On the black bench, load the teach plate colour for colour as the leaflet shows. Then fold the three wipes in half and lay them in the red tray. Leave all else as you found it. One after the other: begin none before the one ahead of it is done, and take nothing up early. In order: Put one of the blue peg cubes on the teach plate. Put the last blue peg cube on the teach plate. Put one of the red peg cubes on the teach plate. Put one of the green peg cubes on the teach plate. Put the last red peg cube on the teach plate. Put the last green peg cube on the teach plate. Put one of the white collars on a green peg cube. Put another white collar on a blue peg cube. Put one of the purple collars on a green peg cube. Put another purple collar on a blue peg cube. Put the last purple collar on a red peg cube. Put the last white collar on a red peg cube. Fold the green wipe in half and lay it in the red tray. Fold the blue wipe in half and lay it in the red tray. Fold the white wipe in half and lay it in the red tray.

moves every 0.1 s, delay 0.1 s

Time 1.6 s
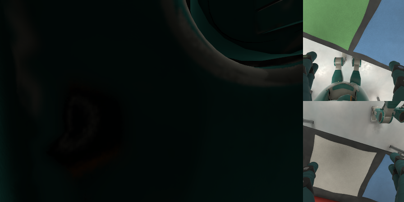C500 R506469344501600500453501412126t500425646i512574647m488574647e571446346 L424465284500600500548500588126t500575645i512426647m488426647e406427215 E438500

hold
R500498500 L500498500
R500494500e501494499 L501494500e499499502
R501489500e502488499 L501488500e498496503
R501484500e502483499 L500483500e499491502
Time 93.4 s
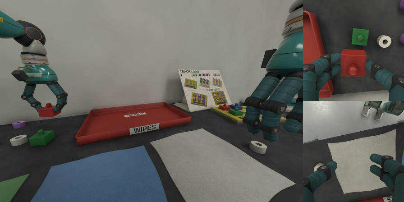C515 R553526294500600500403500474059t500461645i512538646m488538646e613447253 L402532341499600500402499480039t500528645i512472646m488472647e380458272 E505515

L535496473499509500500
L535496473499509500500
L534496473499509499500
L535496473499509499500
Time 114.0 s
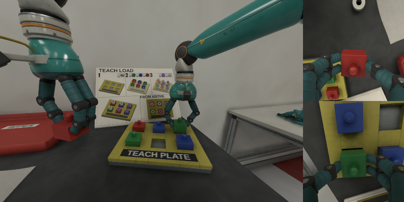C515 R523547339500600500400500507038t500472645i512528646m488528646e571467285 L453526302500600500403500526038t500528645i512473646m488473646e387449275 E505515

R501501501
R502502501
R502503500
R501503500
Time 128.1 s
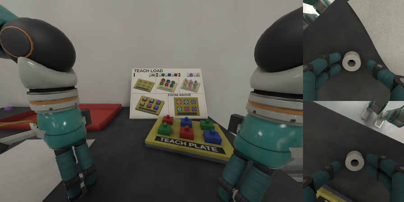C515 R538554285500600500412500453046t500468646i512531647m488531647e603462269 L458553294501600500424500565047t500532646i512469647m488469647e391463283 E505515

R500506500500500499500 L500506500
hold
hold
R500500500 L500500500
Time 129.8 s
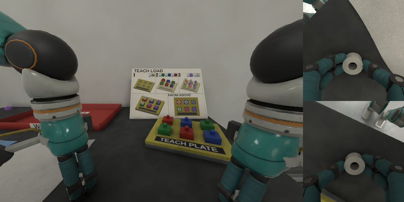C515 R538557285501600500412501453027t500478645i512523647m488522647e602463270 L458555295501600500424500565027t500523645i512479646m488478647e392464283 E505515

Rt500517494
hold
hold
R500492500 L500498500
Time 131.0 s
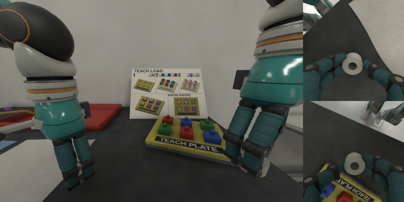C515 R537534288501600501410501456027t500478645i512523646m488521646e604450265 L458548295501600501424500565027t500523645i512479646m488478647e391460282 E505515

R497497535500512501500 L500489501
R498501537500513500500 L500489501
R498501537500512500500 L501489501
R497501537500512500500 L502489502
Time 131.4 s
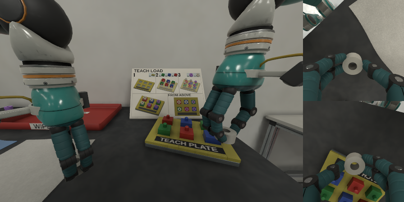C515 R536533303500600500404500474027t500478645i512523646m488521646e600451268 L458543295501600500424500565027t500523645i512479646m488478647e390458280 E505515

R497500537500513500500 L502489503
R498500537501513500500 L502490505500498500500
R498501537501512500500 L503491506500496500500
R498501537500512500500 L505493507499495501500
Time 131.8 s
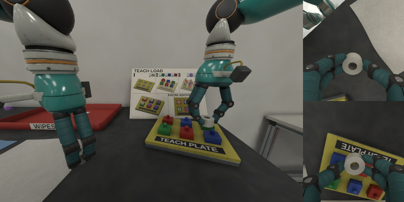C515 R535533318500600500400500490027t500478645i512523646m488521646e593454274 L459539296501600501423500564027t500523645i512479646m488478647e390456280 E505515

R498500537500512500500 L505494508500495501500
R497500537501512501500 L505495509500496500500
R497501536501513501500 L505495509500496500500
R498502535500513500500 L505495509500496500500
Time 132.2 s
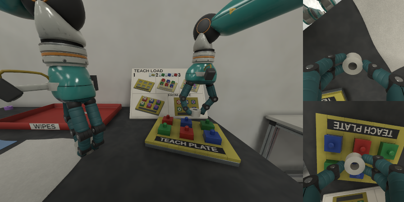C515 R534533336499600500401499511027t500478645i512523646m488521646e584458280 L461535300500600500418500558027t500523645i512479646m488478647e392455281 E505515

R498503533500513500500 L506496508500496500500
R499508526501509500500 L505497508500496500500
R500513519501505500500 L504497508500496500500
R500515510 L504497506500497500500
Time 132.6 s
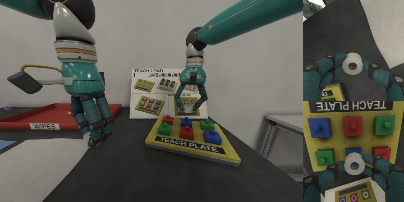C515 R533536349499600500404499527027t500478645i512523646m488521646e572464284 L463534304500600500415500552027t500523645i512479646m488478647e395454283 E505515

R500515503 L503498504500498500500
R500509501
hold
L500499500
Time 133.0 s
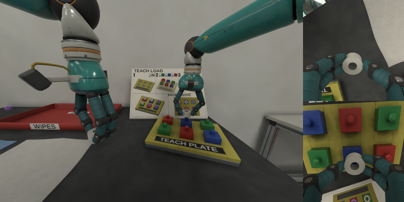C515 R533540351499600500404499528027t500478645i512523646m488521646e569468286 L464533305500600500413500550027t500523645i512479646m488478647e396454284 E505515

hold
hold
R502502500
R503503500
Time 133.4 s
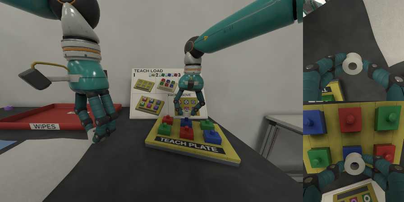C515 R533540351499600500404499528027t500478645i512523646m488521646e569468286 L464533305500600500413500550027t500523645i512479646m488478647e396454284 E505515

R503504500
R501504500
R500504500
R499504500
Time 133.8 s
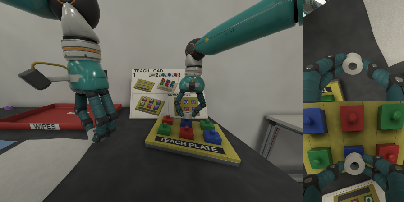C515 R534542351499600500404499528027t500478645i512523646m488521646e569469286 L464533305500600500413500550027t500523645i512479646m488478647e396454284 E505515

R500504500
R500504500
R500504500
R500505500
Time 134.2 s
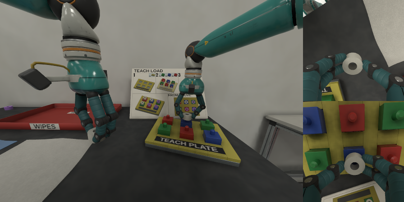C515 R534544351499600500404499528027t500478645i512523646m488521646e569470286 L464533305500600500413500550027t500523645i512479646m488478647e396454284 E505515

R500505500
R500504500
R500503500
R500502500
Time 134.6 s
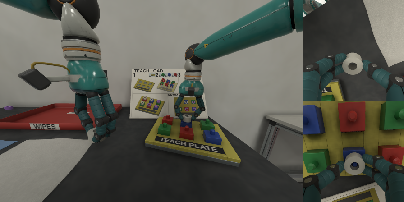C515 R534546351499600500404499528027t500478645i512523646m488521646e569471286 L464533305500600500413500550027t500523645i512479646m488478647e396454284 E505515

hold
R500501500
hold
hold
R500502500
R500503500
R500504500
hold
R500504500
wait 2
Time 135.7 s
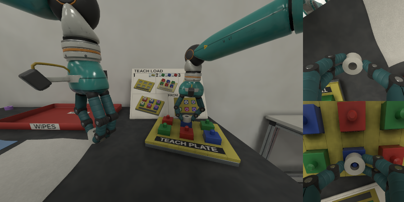C515 R534546351499600500404499528027t500478645i512522646m488521646e568472286 L464533305500600500413500550027t500523645i512479646m488478647e396454284 E505515

R500502500
R500500500
R500499500
R500497500
hold
R500498500
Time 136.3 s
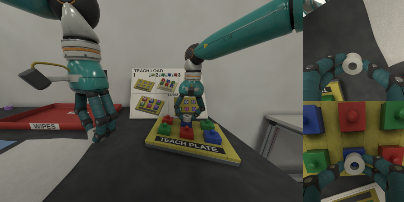C515 R534546351499600500404499528027t500478645i512522646m488521646e569471286 L464533305500600500413500550027t500523645i512479646m488478647e396454284 E505515

Li500512497
hold
hold
R500501500
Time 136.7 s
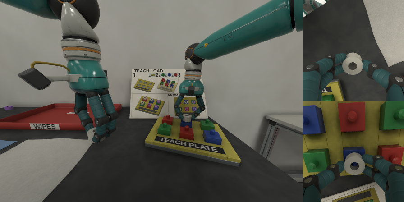C515 R534545351499600500404499528027t500478645i512522646m488521646e569471286 L464533305500600500413500550027t500523645i512479647m488478647e396454284 E505515

R500502500
R500503500
hold
R500502500
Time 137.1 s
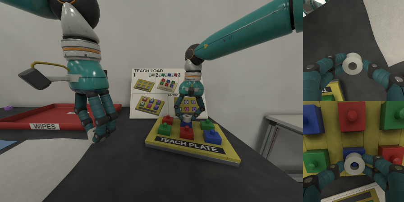C515 R534546351499600500404499528027t500478645i512522646m488521646e569471286 L464533305500600500413500550027t500523645i512479647m488478647e396454284 E505515

hold
hold
Rt500513496i500488497m500491498
Rt500504499i500496499m500497499
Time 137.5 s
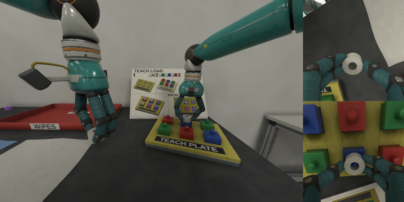C515 R534546351499600500404499528027t500478645i512522646m488521646e569472286 L464533305500600500413500550027t500523645i512479647m488478647e396454284 E505515

Rt500499500i500501500m500501500
Rt500498500i500502500m500502500
Rt500497500i500503500m500503500
Rt500496500i500504500m500504500
Rt500494500i500506500m500506500
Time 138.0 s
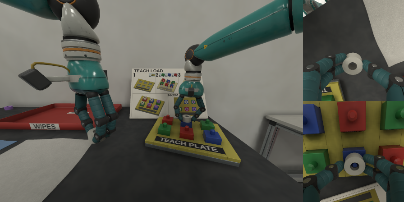C515 R534547351499600500404499528033t500475645i512526647m488524647e569472286 L464533305500600500413500550027t500523645i512479647m488478647e396454284 E505515

R500499500i500504500
hold
hold
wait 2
R500492500 L505500504500499500500e507497503
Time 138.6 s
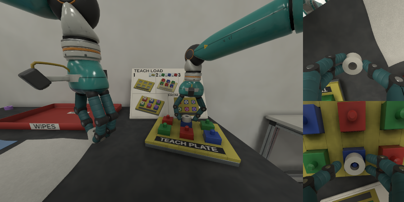C515 R534546351499600500404499528043t500469645i512530647m488530647e569472286 L464533305500600500413500550027t500523645i512479647m488478647e396454284 E505515

R500482500 L512500509500498500500
R500472499 L518500514500497500500
R501467496 L523500517500497500500
R504470487500497499500 L525499518501497500500
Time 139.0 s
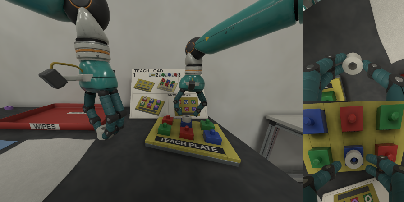C515 R534539351499600500404499528043t500469645i512530647m488530647e570467285 L469533309500600500412500548027t500523645i512479647m488478647e401454286 E505515

R508478477500493499500 L525499519501497500500
R510488468500491500500e533479486 L525499519500496500500
R511495464500490500500 L525499519500496500500
R512497464500490500500 L525499519501497500500
